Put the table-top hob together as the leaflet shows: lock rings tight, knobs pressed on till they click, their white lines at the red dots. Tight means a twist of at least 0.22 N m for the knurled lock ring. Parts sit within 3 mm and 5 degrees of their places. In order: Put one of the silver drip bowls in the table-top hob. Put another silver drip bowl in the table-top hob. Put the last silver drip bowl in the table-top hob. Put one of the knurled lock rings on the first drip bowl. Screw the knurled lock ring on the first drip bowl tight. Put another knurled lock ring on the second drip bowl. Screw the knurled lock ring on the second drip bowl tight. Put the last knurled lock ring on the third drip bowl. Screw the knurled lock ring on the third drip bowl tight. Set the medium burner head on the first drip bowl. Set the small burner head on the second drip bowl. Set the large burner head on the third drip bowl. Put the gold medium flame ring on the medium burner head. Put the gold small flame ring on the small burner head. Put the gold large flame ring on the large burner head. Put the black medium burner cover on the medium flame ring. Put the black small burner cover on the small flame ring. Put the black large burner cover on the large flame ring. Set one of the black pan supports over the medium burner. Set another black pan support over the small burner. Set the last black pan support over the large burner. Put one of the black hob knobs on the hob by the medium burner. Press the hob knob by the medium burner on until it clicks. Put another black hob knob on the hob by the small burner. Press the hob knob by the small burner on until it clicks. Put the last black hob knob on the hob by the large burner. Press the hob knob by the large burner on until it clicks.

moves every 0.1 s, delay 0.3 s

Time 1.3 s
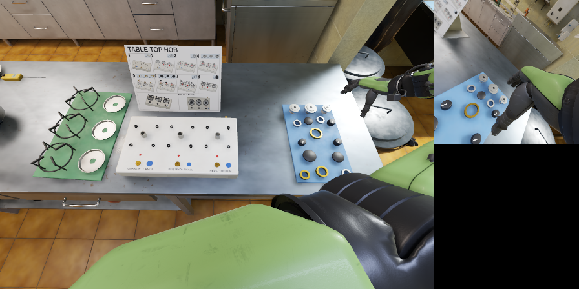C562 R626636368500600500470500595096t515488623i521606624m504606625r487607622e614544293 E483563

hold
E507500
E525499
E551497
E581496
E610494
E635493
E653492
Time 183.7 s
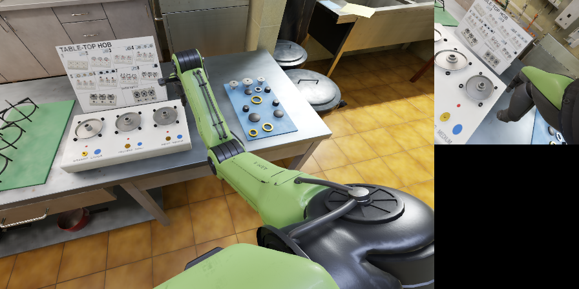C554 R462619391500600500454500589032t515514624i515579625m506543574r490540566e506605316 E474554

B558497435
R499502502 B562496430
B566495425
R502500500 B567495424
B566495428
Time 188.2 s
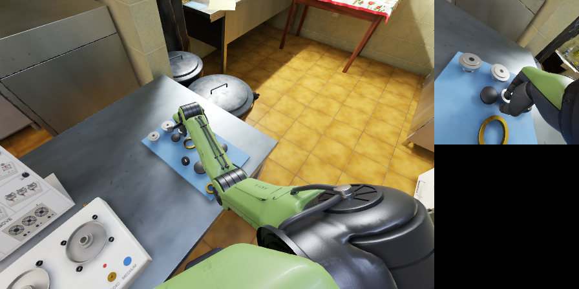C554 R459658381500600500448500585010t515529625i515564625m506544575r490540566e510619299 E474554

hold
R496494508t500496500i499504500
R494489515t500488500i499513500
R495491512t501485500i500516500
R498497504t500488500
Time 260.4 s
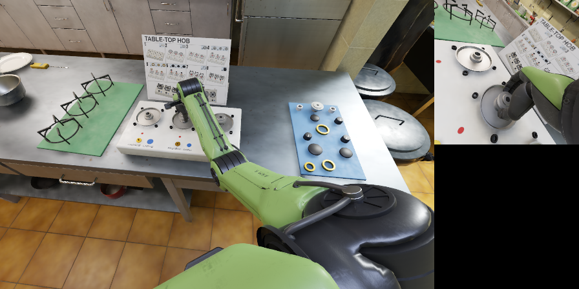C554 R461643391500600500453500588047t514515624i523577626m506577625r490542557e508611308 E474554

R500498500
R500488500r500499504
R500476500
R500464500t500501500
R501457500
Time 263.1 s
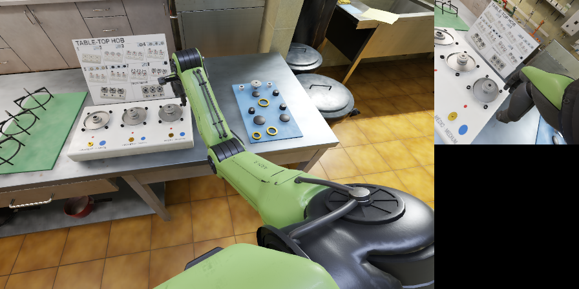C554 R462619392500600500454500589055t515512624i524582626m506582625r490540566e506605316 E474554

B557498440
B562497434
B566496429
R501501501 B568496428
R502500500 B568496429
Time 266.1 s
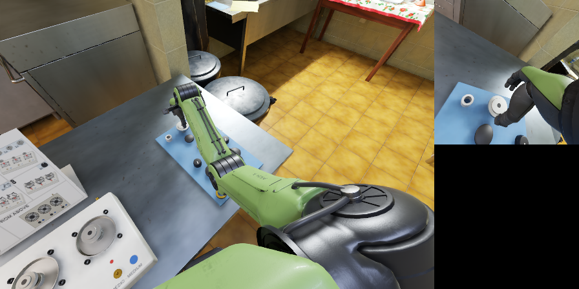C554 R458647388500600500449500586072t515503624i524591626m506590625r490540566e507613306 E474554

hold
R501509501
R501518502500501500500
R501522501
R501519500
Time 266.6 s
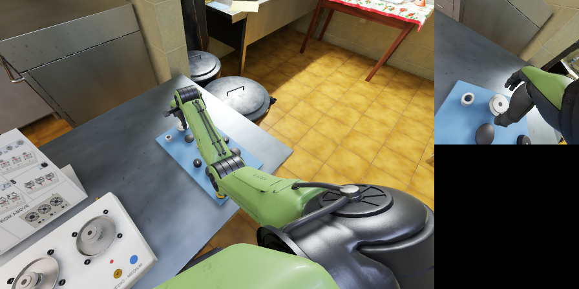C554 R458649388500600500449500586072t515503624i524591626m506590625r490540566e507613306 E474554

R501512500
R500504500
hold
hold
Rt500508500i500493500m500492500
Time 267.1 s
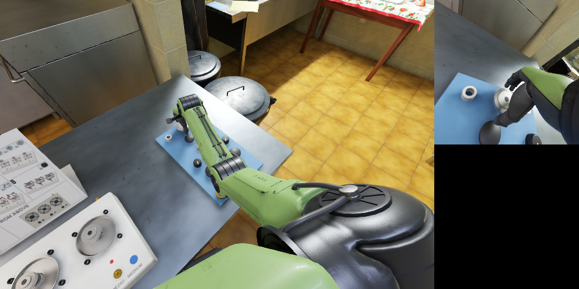C554 R458657389500600500450500587072t515503624i524591626m506590625r490540566e508614305 E474554

Rt500512500i500489500m500488500
Rt500512500i500490500m500488500
Rt500511500i500489500m500488500
Rt500499500i500498500m500499500
Rt501512499i499495499m500495498r500500499
Rt502526495i499490498m500489496r500500497
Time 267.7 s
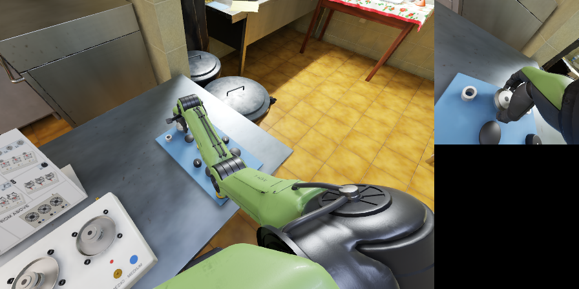C554 R458657389500600500450500587052t515512625i524579626m506579626r490540566e508614305 E474554

Rt503536491i499485497m500484495
R500493500r500500497
R500481500t502535491i498481497m500482495r500500497
R499467500
R499455500r500500497
R500448500
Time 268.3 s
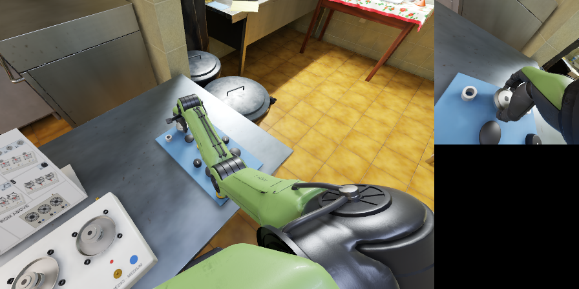C554 R459655388500600500450500587050t516514624i524580625m506579625r490540562e508613305 E474554

R500445500r500501497
R500448500
R499455500
R499469500r500501498
R500485500
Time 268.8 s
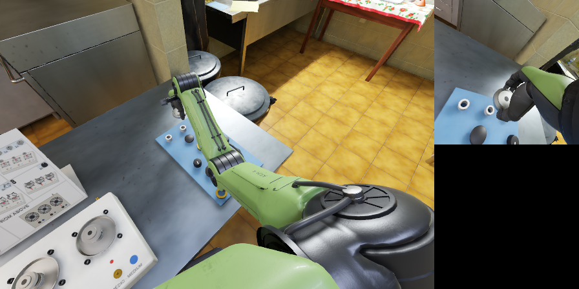C554 R458630389500600500450500587050t515514625i524579625m507578625r490541558e505608310 E474554

hold
hold
hold
B498500503
B491500511
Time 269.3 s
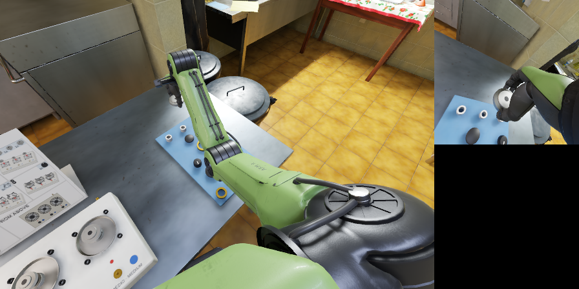C554 R458619389500600500450500587050t515514625i524579625m507578625r490542556e504605312 E474554

B482500522
R499498497 B472499532
R499497497501499500500 B463499540
R500498497 B455499549
R501499498 B449498557
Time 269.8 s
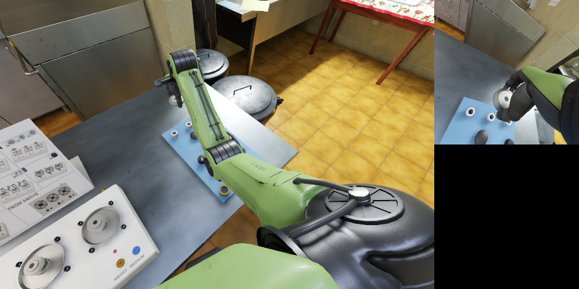C554 R458620388500600499450500587050t515514625i524579625m507578625r490542556e504605312 E474554

B444498567
R499499499 B441497572
B440497575
B440497576
B442497574
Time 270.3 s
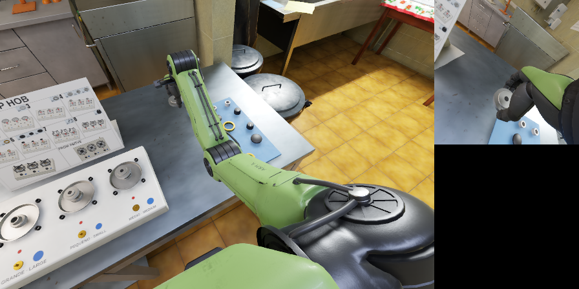C554 R458620388500600500449500586050t515514625i524579625m507578625r490542556e504605312 E474554

B446497571
B451497565
B456498557
R500501501 B463499546
R501500501 B473499535
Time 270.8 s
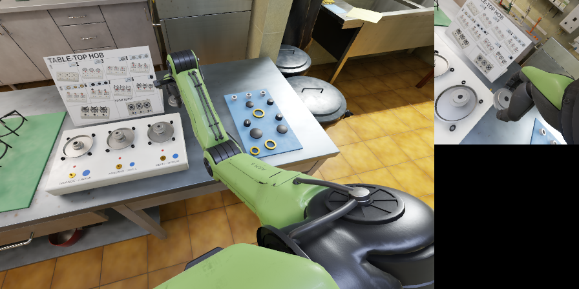C554 R458619389500600500449500586050t515514625i524579625m507578625r490542556e504605313 E474554

Rt504536490m499482495r500501500 B482500524
R500501502 B492500512
R500502502 B503500511
R500501502 B516500523
R498501502 B528501542
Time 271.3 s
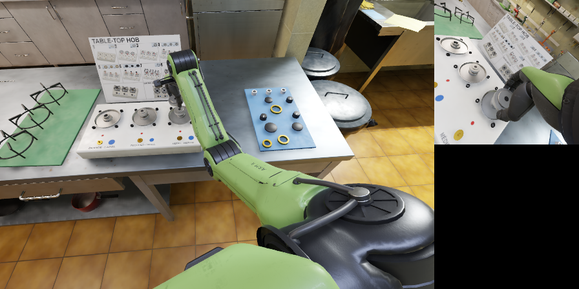C554 R458619389500600501449499586050t516514625i524579626m506578625r490543556e504605313 E474554

B538502558
R495502502t502535490 B546503568
B550504571
R498500500 B550504571
B546503565
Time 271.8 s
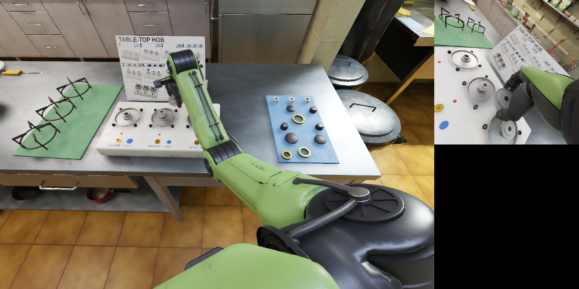C554 R458619389500600500449500586050t516514624i524580626m506578625r490543556e503605312 E474554

B539503554
R502498498 B530502542
B518501524
hold
R504497497t501535490
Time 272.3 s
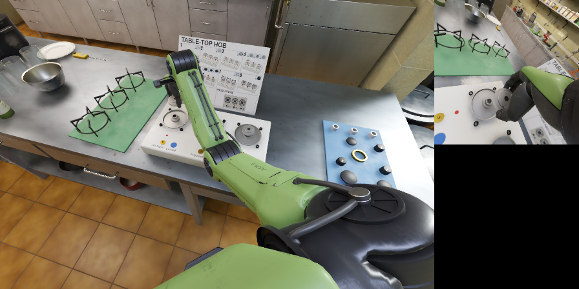C554 R458620388500600500449500586050t516514624i524580626m506578625r490543556e504605311 E474554

hold
hold
hold
hold
hold
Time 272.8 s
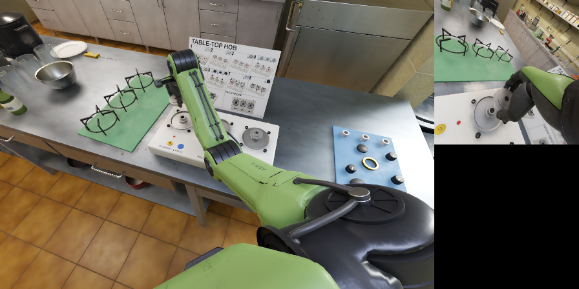C554 R458619389500600500449500586050t515514624i524579626m506578625r490543556e503605313 E474554

hold
R502507501500501500500
R502517504
R503526505500502500500
R503529504
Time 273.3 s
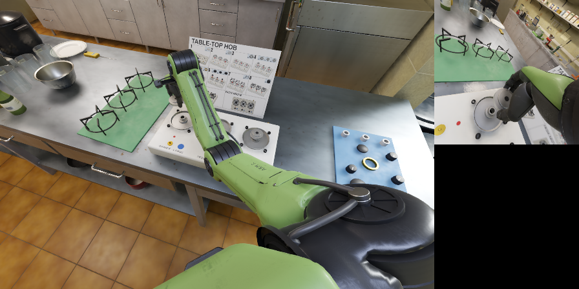C554 R459620389500600500450500586050t515514624i524579626m506578625r490543556e504605312 E474554

R502528502500501500500
R501522500
R501512500
hold
hold
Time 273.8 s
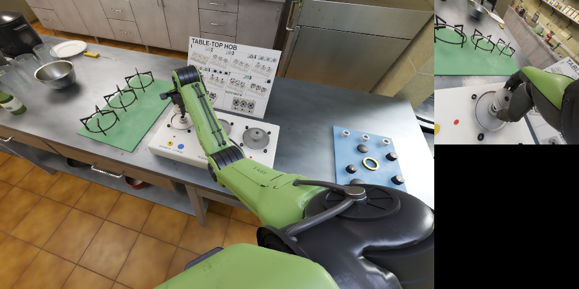C554 R460634391500600500451500587050t515514624i524579626m506578625r490543556e506609310 E474554

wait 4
R500501500
R501503500500501500500
R501504500
R501504499
R500505499
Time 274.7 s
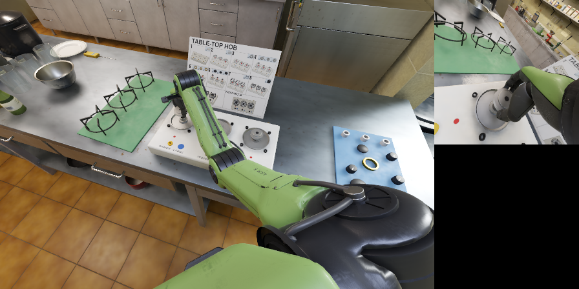C554 R460636391500600500452500588050t515514624i524579626m506578625r490543556e507609309 E474554

R500505500
R500505500
R500504500
R500506500
R500505500
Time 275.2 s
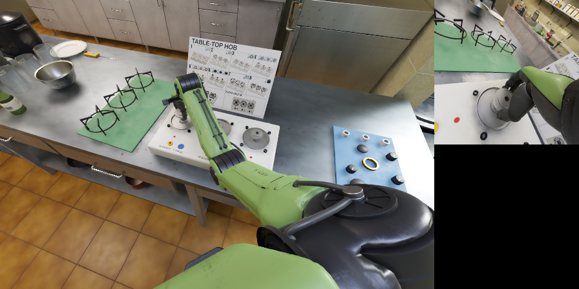C554 R460638391500600500452500588050t515514624i524579626m506578625r490543556e507610309 E474554

R500505500
R500505500
R500505500
R500505500
R500503500
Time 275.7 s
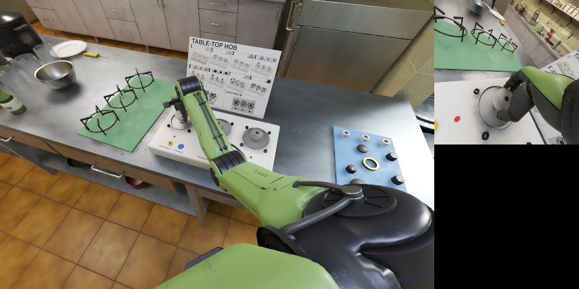C554 R460641391500600500452500588050t515514624i524579626m506578625r490543556e508611308 E474554

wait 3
R500501500t501527495i499486498m500487497
Rt500509499i500495499m500495499
Rt500499500i500501500m500501500
Rt500498500i500502500m500502500
Rt500497500i500503500m500503500
Rt500497500i500504500m500504500
Rt500490500i500510500m500511500r500498504
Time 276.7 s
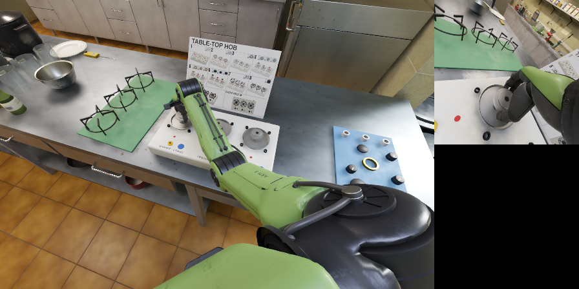C554 R460642391500600500452500588054t515511624i524581626m506580625r490543556e508611308 E474554

Rt500493500i500507500m500508500r500497506
Rr500498508
hold
R499497500t500501500m501500500r500500504
R499486500
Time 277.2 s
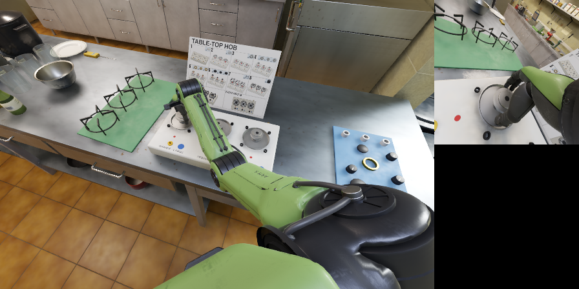C554 R460643391500600500452500588072t515503624i524590626m506590625r490540562e508611308 E474554

R500472500
R502458498500501500500
R506451495
R514459489500503500500
R519474484499504500500
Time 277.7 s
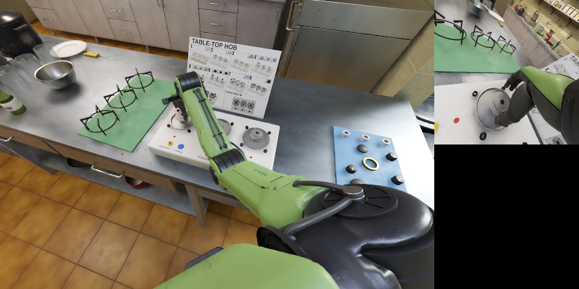C554 R461632390500600500453500588071t515504624i524590625m507590625r490540566e507609310 E474554

R514489488
R505497495
hold
hold
hold
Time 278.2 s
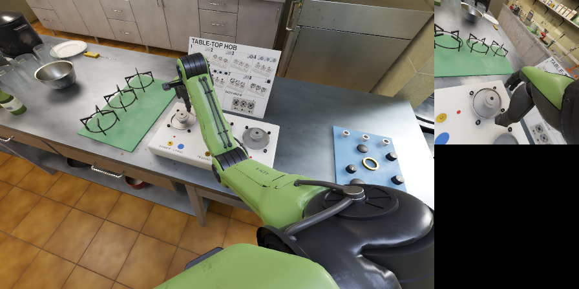C554 R467619385500600500456500590071t515504624i524590625m507590625r490540566e509610310 E474554

hold
B499500496
B498500488
B497500479
R502499500 B496500471
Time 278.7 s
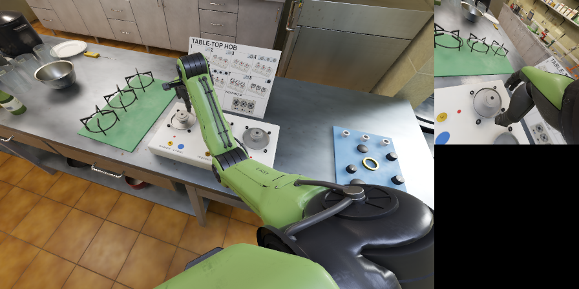C554 R467620385500600499456500590071t515504624i524590625m507590625r490540566e509609310 E474554

B494500463
B493500455
R501500499 B492500449
B491500442
B490501436
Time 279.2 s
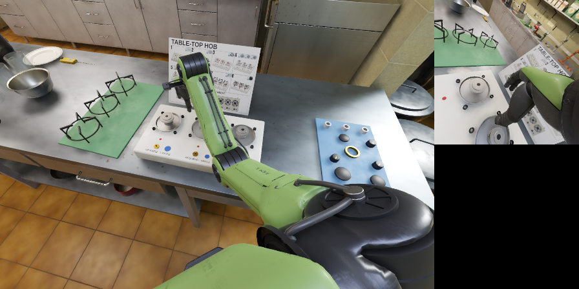C554 R467619385500600500456500590071t515504624i524590625m507590625r490540566e509609310 E474554

B489501431
B489501427
R501499500500500500500 B489501423
B488501420
B487501418
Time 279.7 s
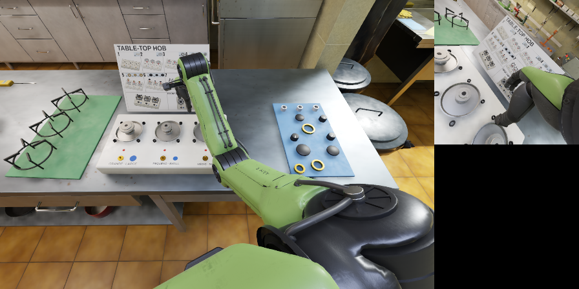C554 R467620385500600500456500590071t515504624i524590625m507590625r490540566e509610310 E474554

R501500499 B488501417
B488501417
B488501417
B488501419
B489501422
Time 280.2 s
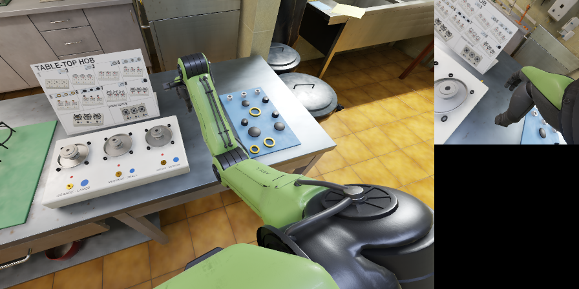C554 R467619385500600500456500590071t515504624i524590625m507590625r490540566e509610310 E474554

B489501426
B490501431
R499500500 B491501436
B492501442
B492501448
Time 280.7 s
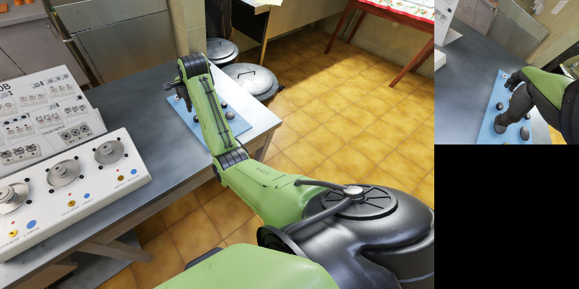C554 R467620385500600500456500590071t515504624i524590625m507590625r490540566e509610310 E474554

B493501456
B495501464
R499500500 B497501472
B498501480
B499501489
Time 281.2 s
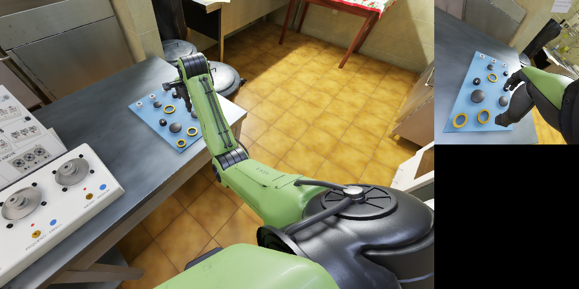C554 R467619385500600500456500590071t515504624i524590625m507590625r490540566e509610310 E474554

R499500500
hold
hold
hold
R491509498500497500500t500503500i499499500m500499500 B500500500
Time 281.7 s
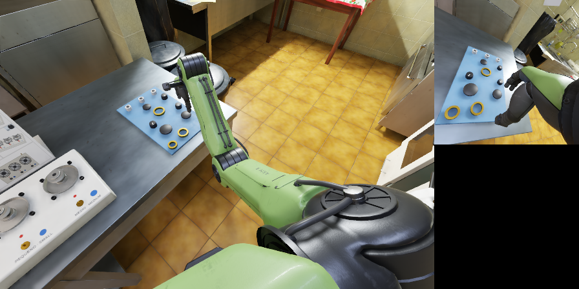C554 R467620385500600499456500590071t515504624i524590625m507590625r490540566e509610310 E474554

R483520497500494500500t501511500i499495500m500495499r500500499
R480535496500493500500t500503500i500499500m500499500r500500501
R482545497500495500500t500510500i500494500m500494500r500500499
R489552497500497500500t500496500i501500500m500500501r500500501
R497552499t500496500
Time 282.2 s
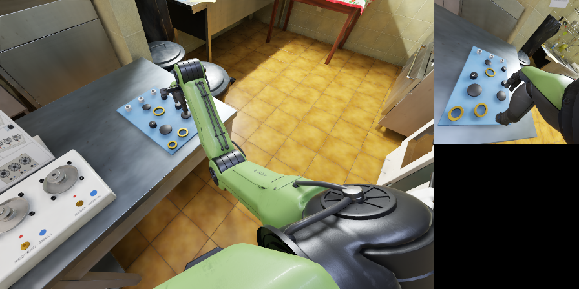C554 R461627384500600500450500587061t515511624i523587625m507587625r490540565e507611307 E474554

R500546499i500502500m500502500
R500536499
R500519500
R500507500
hold
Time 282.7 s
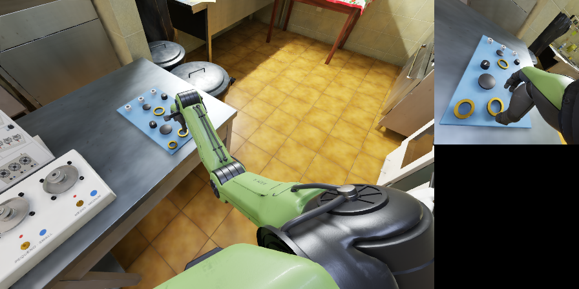C554 R458652383500600499448501585064t515507624i524587626m507587625r490540566e508616302 E474554

hold
hold
R500507500
R500515500501500500500
R500518500
R500515500
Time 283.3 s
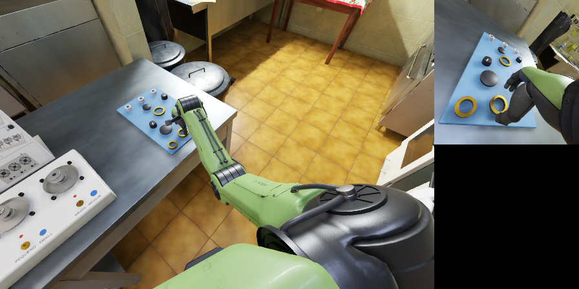C554 R458654384500600500448500585065t515507624i524587626m507587625r490540566e508617301 E474554

R500509500
hold
R500500500
hold
Rt500505500i500496500m500496500
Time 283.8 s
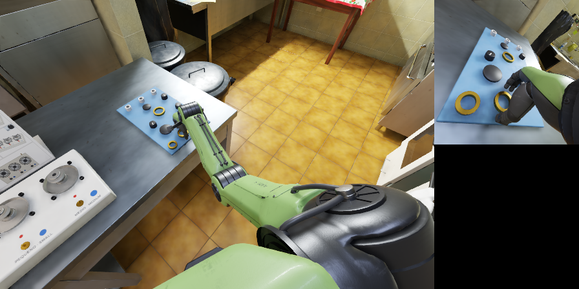C554 R459661384500600500448500585065t515507624i524587626m507587625r490540566e509617300 E474554

Rt500512500i500488500m500488500
Rt500512500m500488500
Rt500511500i500489500m500488500
Rt500502500i500499500m500499500r500500499
Rt501507499i499498499m500498499r500500498
Rt501513498i499496499m499496498r500500497
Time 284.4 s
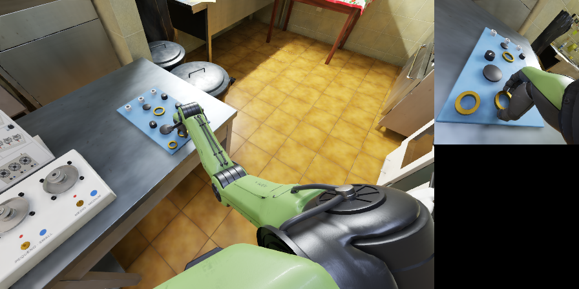C554 R459661384500600500448500585044t515516625i524576626m507576626r490540566e509617300 E474554

Rt501514498i499494499r500500497
R500498500t501515497i499491499m500492498r500500497
R500489500r500500497
R500477500t500514497m500492498r500500497
R499466500r500500497
R499458500
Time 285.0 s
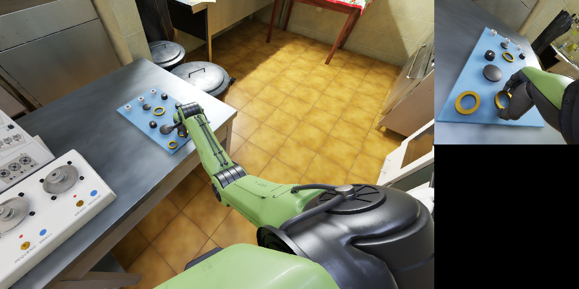C554 R459661383500600500448500585043t515518624i523576625m506576625r490540562e509617300 E474554

R500454500500500500500i500492499r500501497
R500454500
R500454500
R500454500r500501499
R499459499
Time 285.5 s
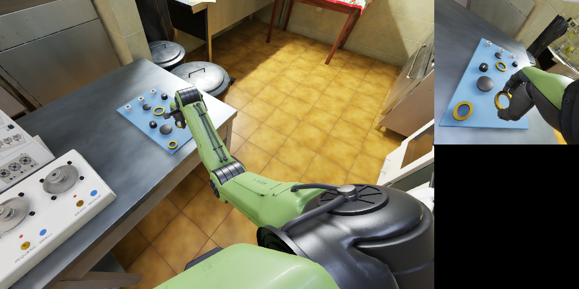C554 R459641384500600501448499585043t514518624i524576625m506576625r490541557e507614304 E474554

R499466499
R500480500t502515498r500501499
R500492500
hold
hold
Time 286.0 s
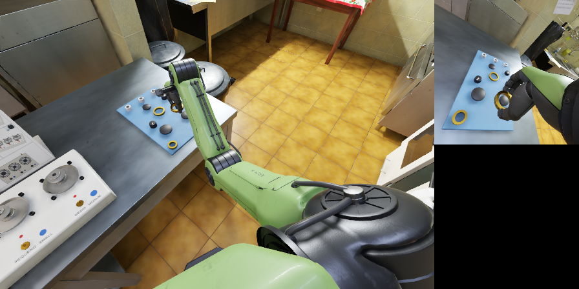C554 R459621383499600500448499585043t514518624i524576626m506575625r490542556e504609308 E474554

B500500503
B500500511
B501500524
R498500500500499500500 B502500537
B503500547
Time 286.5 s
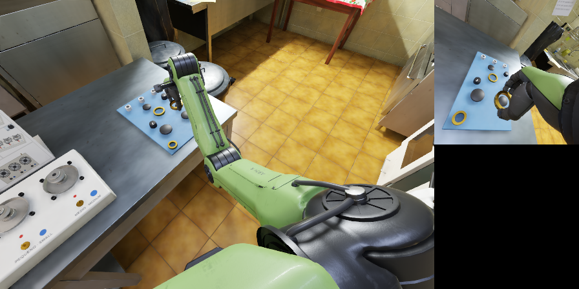C554 R459619383500600500448500585043t515518624i524576626m506575625r490543555e503608309 E474554

B503500557
R499500500500500500500 B503500565
B503500571
B504500576
B504500578
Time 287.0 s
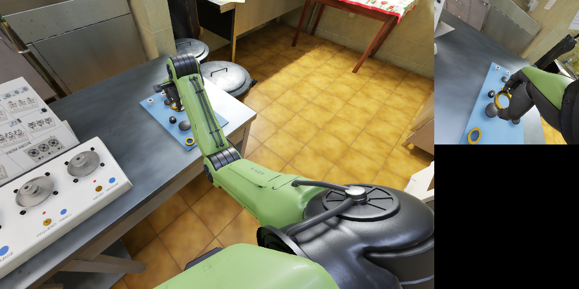C554 R458619383500600500447500585043t515518624i524576626m506575625r490543555e501608309 E474554

B504500579
B503500577
B503500573
B503500567
R500499499 B503500560
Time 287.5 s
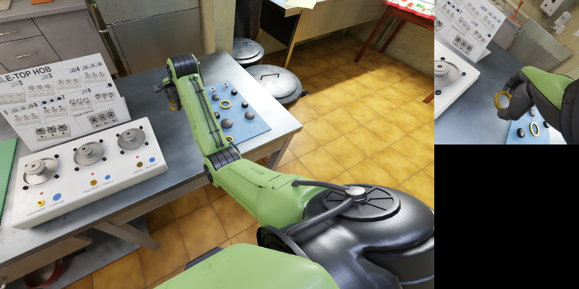C554 R458619383500600500447500585043t515518624i524576626m506575625r490543555e501608309 E474554

B502500551
B502500540
R501499499 B501500528
B501500515
R502500500
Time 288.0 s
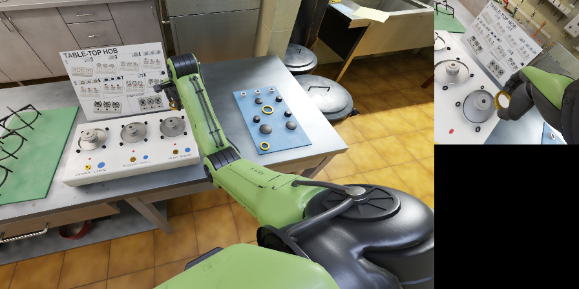C554 R458619383500600500447500585043t515518624i524576626m506575625r490543555e503608309 E474554

hold
hold
hold
hold
R503508500500501500500t501515497i498491498
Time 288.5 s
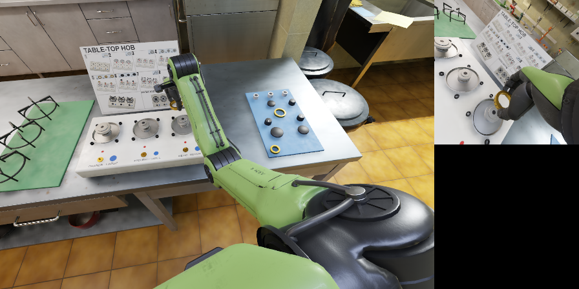C554 R459619384500600500447500585043t515518624i524576626m506575625r490543555e504608309 E474554

R506517501500502500500
R508526501500502500500
R507529501500502500500
R504528500
R501523500500501500500
